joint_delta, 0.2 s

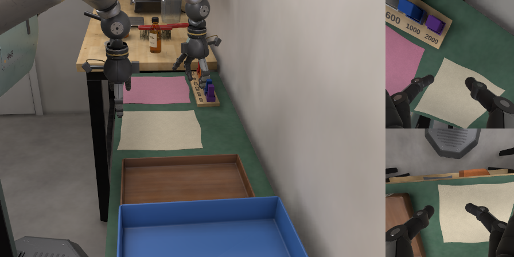R joints 120 8 -108 116 -65 21 97, 394 20 127, 0 0 -100, -20 98 0, 52, tips 0 -35 145, 23 103 129, 0 34 147, -23 103 129. L joints 119 33 -126 89 -71 24 -92, 593 254 123, 1 0 -100, 59 -81 1, 51, tips 0 35 145, 23 -102 129, 0 -34 147, -23 -103 129. Torso joints 711. Base. Camera 667 -1041 664, -5 87 -49, 100 8 3

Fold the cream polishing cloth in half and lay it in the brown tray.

R483405519427503505537501t500501500i500500500m500500500r500500500 L494431515507522512428501t500500500i500500500m500500500r500501500 B500500500
